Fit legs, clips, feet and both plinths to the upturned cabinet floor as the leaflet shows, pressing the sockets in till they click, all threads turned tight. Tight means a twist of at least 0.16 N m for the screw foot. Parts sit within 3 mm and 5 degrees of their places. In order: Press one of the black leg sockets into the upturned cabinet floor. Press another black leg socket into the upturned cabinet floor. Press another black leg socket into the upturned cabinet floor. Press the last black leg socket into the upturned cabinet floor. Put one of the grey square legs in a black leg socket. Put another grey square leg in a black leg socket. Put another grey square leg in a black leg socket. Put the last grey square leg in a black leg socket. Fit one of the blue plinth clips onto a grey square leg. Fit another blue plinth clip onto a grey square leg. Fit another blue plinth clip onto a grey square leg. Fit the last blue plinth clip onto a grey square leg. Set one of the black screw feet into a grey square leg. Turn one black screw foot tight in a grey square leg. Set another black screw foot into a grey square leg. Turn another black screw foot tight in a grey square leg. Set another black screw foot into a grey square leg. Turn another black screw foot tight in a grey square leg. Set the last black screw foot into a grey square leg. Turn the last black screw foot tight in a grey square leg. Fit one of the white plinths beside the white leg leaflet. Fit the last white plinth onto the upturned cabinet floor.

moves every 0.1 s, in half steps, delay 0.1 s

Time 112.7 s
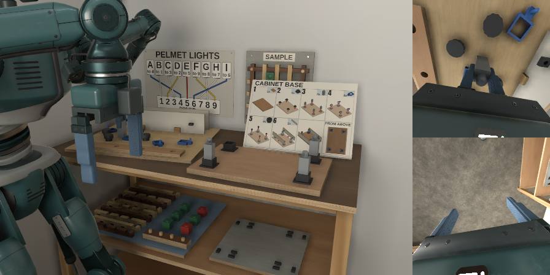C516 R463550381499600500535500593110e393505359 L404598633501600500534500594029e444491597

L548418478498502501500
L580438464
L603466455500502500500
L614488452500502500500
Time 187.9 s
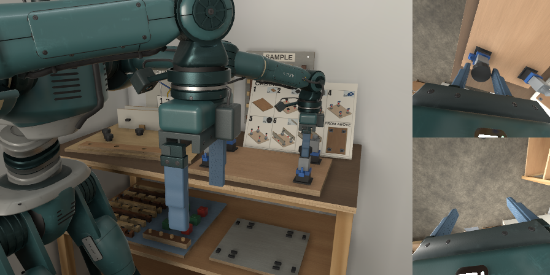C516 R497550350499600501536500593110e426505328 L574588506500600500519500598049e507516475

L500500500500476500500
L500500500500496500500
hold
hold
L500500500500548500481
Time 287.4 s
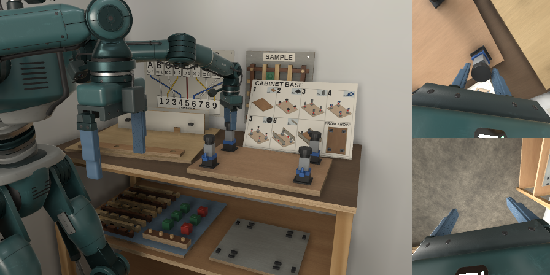C516 R464551385499600501536500593110e393505363 L522588583500600500459500591048e480512524

hold
hold
L500500500500548500482
L500500500500594500500e500488503
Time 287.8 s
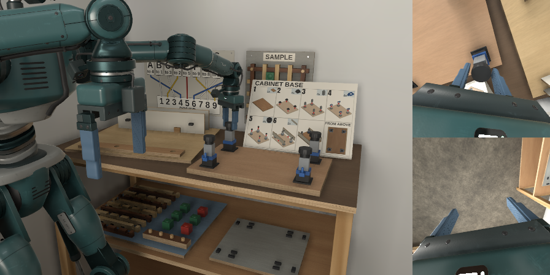C516 R464550385499600501536500593110e393505363 L522588583500600500449500586048e480512524

L500500500500612500500
L500500500500612500500
L501500502500614500500
L501500502500614500500
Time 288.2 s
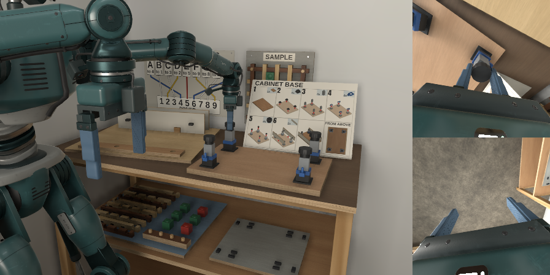C516 R464550385499600501536500593110e393506363 L522588583500600500520500598039e480510524

L501500502500612500500
L500500500500612500500e500484507
L498500501500612500500
L498500501500614500500
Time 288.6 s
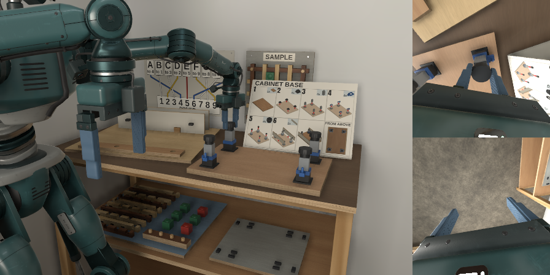C516 R464550385499600501536500593110e393506363 L522588583500600500586500551039e480508526

L501500502500614500500
L501500502500614500500
L501500502500614500500
L498500501502612499500e499480508
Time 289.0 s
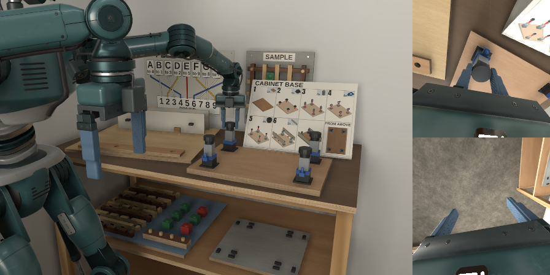C516 R464550385499600501536500593110e393506363 L522588583500600499595500470039e480505527

L500500500502612499500
L500500500500614500500
L501500502501614502500
L500500503500614500500
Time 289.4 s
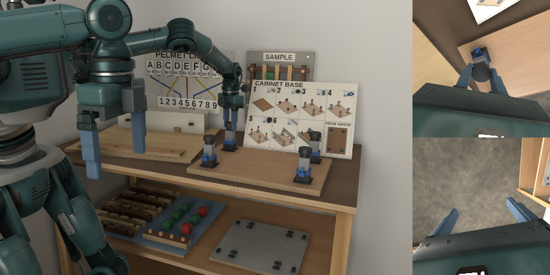C516 R464551385499600501536500593110e393506363 L522588583500600500543500410039e480501529

L498500501500612500500
L498500501500614500500
L500500503500612500500
L500500503500612500500e497478522
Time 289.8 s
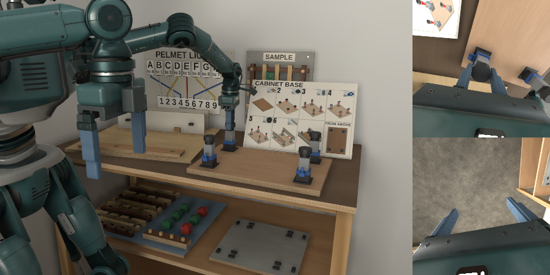C516 R464550385499600501536500593110e393506363 L522588583500600500461500408039e479497532

L501500502502614499500
L501500502502612499500
L501500502500614500500
L501500502500600500510
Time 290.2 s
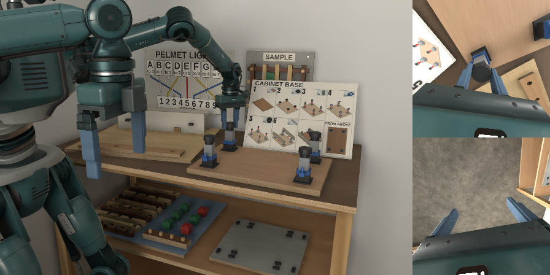C516 R464550385499600501536500593110e393506363 L521588583500600500406500466039e478493537

L500500500502522499509
L500500497500440500500
L500500497500400500500
L500502500500392500500
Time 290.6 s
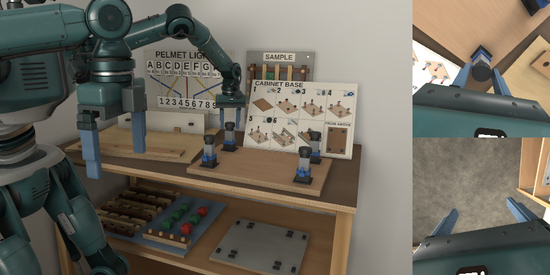C516 R464550385499600501536500593110e393506363 L522588583500600500401500485048e478492538

L498502501500392500500
L500500500500392500500
L502500499502394499500
L502500499502394499500
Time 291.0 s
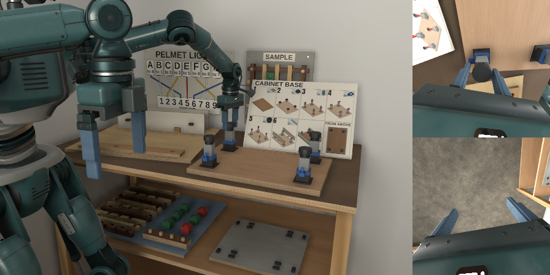C516 R464550385499600501536500593110e393506363 L521588583500600500441500419048e479497533

L499500498500392500500
L500500500500392500500
L500500500500392500500
L500500500500394500500
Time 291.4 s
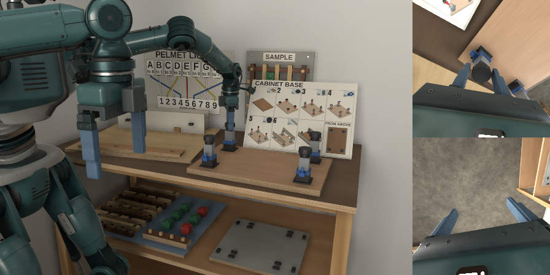C516 R464550385499600501536500593110e393506363 L522588583500600500516500401048e480501530

L500500500500394500500
L500500500502394499500e501512492
L500500500502394499500
L500500500500392500500
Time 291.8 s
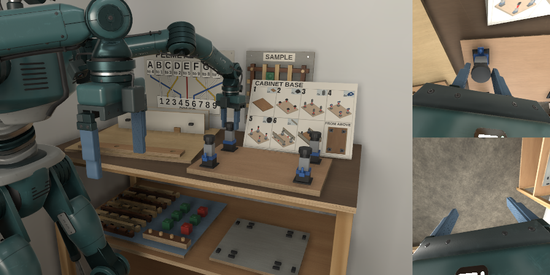C516 R464550385499600501536500593110e393506363 L522588583500600500581500441048e480504527

L500500500500392500500
L500500500500392500500
L500500500500394500500
L500500500500392500500
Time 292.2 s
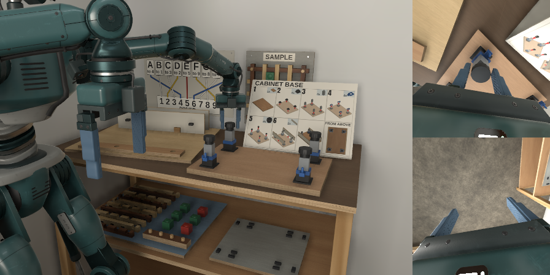C516 R464550385499600501536500593110e393506363 L522588583500600500599500517048e480507526

L500500500500392500500
L500500500500394500500e500508497
L500500500500394500500
L500502500500394500500
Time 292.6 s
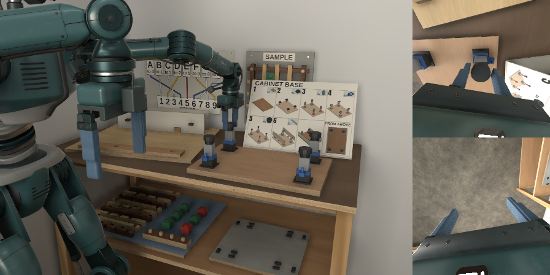C516 R464550385499600501536500593110e393505363 L522588583500600500557500582048e480510525

L500502500500392500500
L500500500500400500500
L500500500500436500500
hold
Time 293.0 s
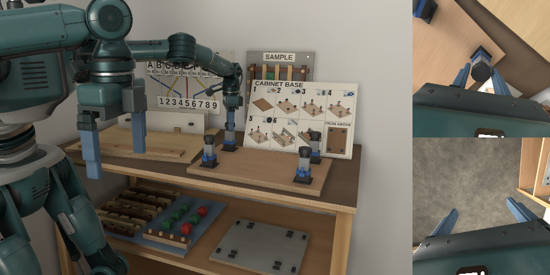C516 R464551385499600501536500593110e393505363 L522588583500600500485500599048e480512524

L500500500500496500500
hold
hold
L500500500500546500482
L500500500500594500500e500488503
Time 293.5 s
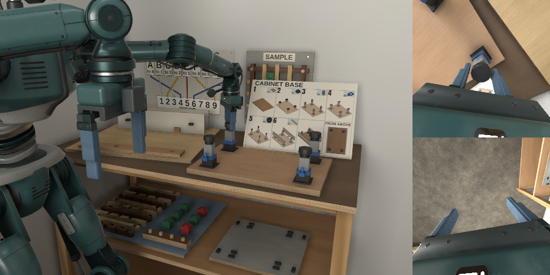C516 R464550385499600501536500593110e393505363 L522589583500600500474500596048e480512524

L500500500500612500500
L500500500500614500500
L501500502500612500500
L501500502500614500500
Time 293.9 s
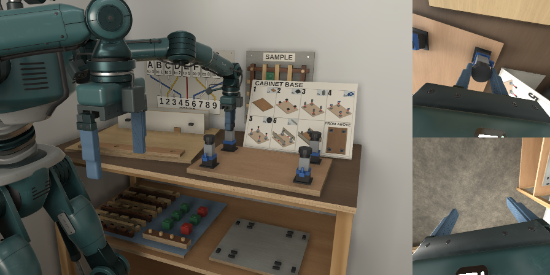C516 R464550385499600501536500593110e393505363 L522589583500600500546500589039e480510525

L498500501500614500500e499484506
L498500501500612500500
L501500502500614500500
L501500502501614502500
